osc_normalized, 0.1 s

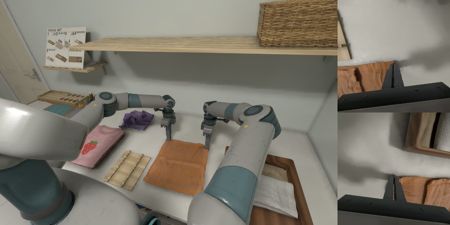R 717 -182 824, -10 0 -99, -99 0 10, 4. L 716 66 824, -11 0 -99, 99 0 -11, 3. Base. Camera 5 -261 1533, 77 34 -54, 36 -93 -7

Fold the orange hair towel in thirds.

[-0.029, 0.001, 0.071, 0.010, -0.013, 0.002, 0.97, -0.029, 0.001, 0.069, -0.007, -0.017, 0.001, 0.95, 0.000, 0.000, 0.000]
